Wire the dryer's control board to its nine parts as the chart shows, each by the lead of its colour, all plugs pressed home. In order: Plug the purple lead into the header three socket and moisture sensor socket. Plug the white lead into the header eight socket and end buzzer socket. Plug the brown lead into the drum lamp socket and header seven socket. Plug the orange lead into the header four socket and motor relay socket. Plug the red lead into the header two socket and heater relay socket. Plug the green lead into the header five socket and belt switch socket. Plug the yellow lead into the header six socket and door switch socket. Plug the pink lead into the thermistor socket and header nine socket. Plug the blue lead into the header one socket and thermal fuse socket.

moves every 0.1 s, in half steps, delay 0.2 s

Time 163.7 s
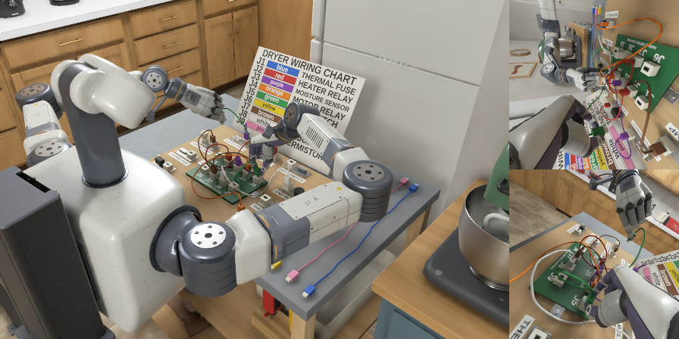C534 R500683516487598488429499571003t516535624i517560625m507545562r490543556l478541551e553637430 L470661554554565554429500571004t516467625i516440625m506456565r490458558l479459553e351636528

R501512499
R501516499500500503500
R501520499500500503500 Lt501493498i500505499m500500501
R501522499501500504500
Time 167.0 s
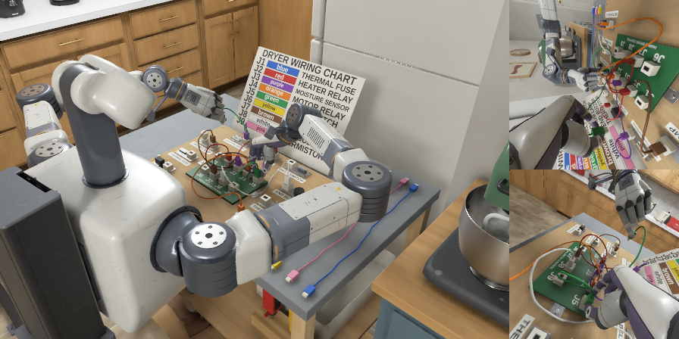C534 R500684516484598487429498570006t516533623i517563625m507545563r490543556l478541551e553638430 L471661554554565554429500571004t516467625i515440625m507456566r490458558l479459553e351637528

R514444503 L512500495
R524444500497500500500t500498500i499501500m500500502r500499502l500499502 L526500490
R543458491496500501500t500497501m500497505r500499504l500499503e506478486 L553502481
R565468482497500503500i500502501m500499504r500497505l501497504e514486474 L579504471
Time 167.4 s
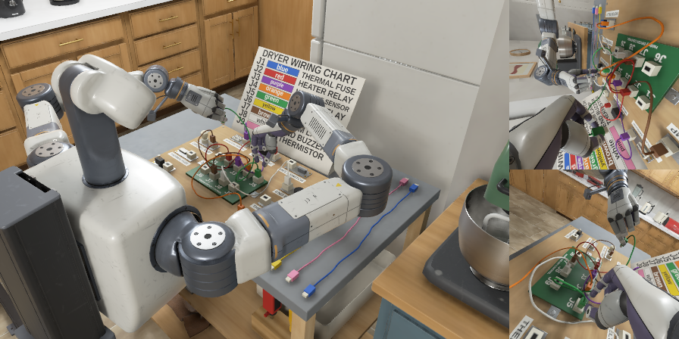C534 R502675517485598487429498570006t516533623i516562625m507545563r490543556l478541551e553634430 L472661553554565554429500571004t516467625i515440625m507456566r490458558l479459553e351637529

R588484471496500504500m500499507r500498506l501499505e520496463 L601504462
R599492466494500505500t500499500r500500504e520508463 L609504460
R605496464493500504500m499500505r500501504l500500503e517506468 L612504457t500493498i501507498
R602498463494500505500r500500502e516504470 L612506457t500492497i501509497m500500499r499499499l500500499
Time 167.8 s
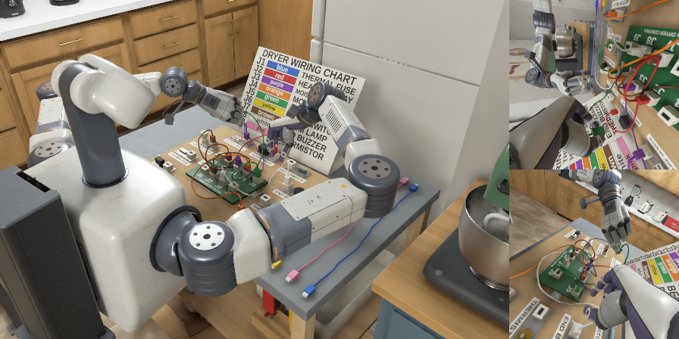C534 R515669513483597484429499570009t516530624i516565626m507543570r490540562l479539557e555632426 L487661548554565554429500571004t516467625i515440625m507456566r490458558l479459553e363635533

R604498462494500503500m500500502l500500502 L611506458t501490497i502510497m500500498r499499498l500499499
R604496462496500504500r500499501 L608506458t501489497i502511497m500499498
R604498462493500504500m500500501 L594522463t501488496i502512496m500499498l500499499
R605496464493500504500 L576538471
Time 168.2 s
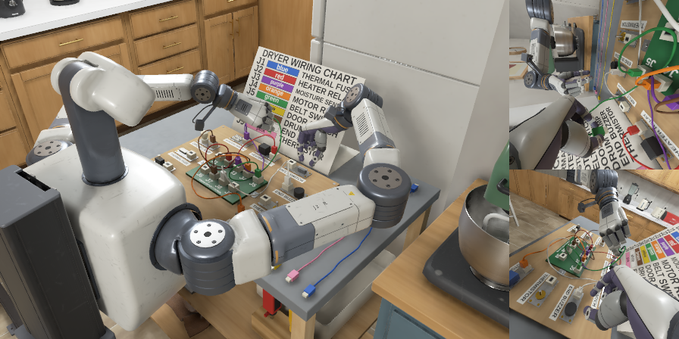C534 R535668505480596481429499571010t515529624i516565626m506543573r490540565l478539559e558632420 L509662540554565554429500571004t516466624i516440625m507456564r490457557l478459552e384632538

R595496467494500503500 L547558484t501488496i502513495l500500499e548522496
R582498471494500503500e494492508 L523570490t501490497i502511496r500499499e523530501
R559498479 L506570497t501488496i502511496e510532499
R539496486 L500558500t501492498i501508498
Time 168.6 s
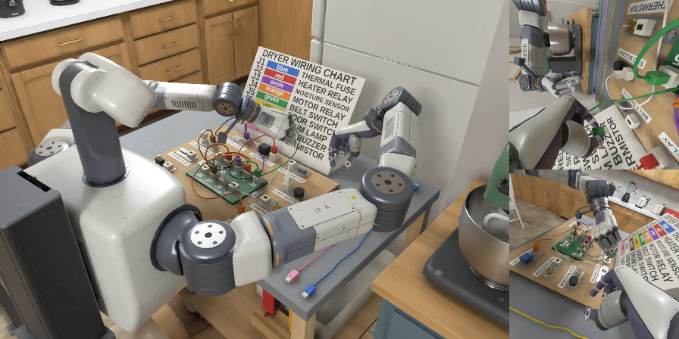C534 R555668498477595477429500571010t515529624i516564626m506543574r490540566l478539560e559634419 L523671535553565554429500571004t516466624i516441625m507455563r490457557l478458551e400635537

R519500494 L499540501t500495499i500505499m500500501
L500522500m500501502r500501501l501500501
L500510500r500501502l501501502
R500500500499500501500 L499504499i501506498
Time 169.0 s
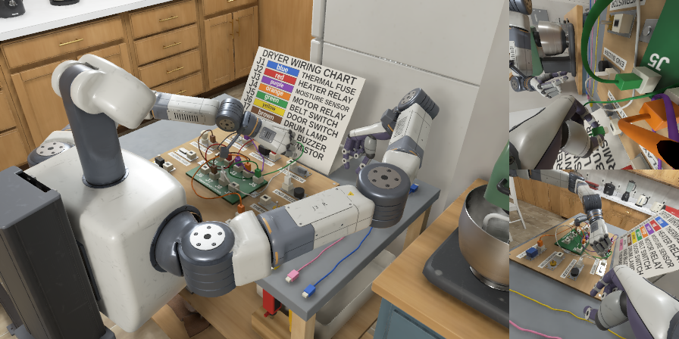C534 R562667495476594476429500571010t515529624i516564626m506543574r490540566l478539560e558632420 L523681534554565554429500571005t516467624i516440626m507455563r490457556l478458551e401640537

hold
R500500500
hold
hold
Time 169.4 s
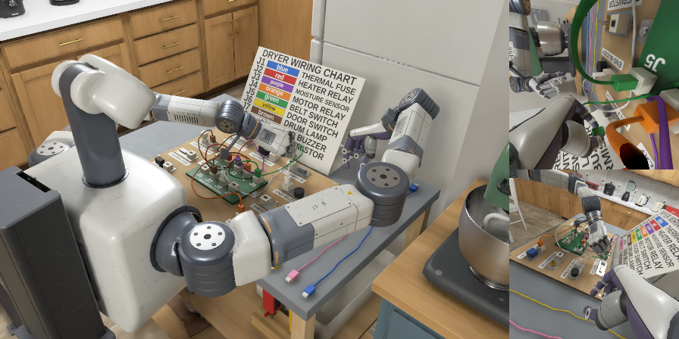C534 R562667495476594475429500571010t515529624i516564626m506543574r490540566l478539560e557632421 L523682534554565554429500571004t516467625i516440625m507456565r490458558l479459553e401641537

L501500499500500497500
L503502497502498496500
L501506499502496496500
L501508499
L500508500
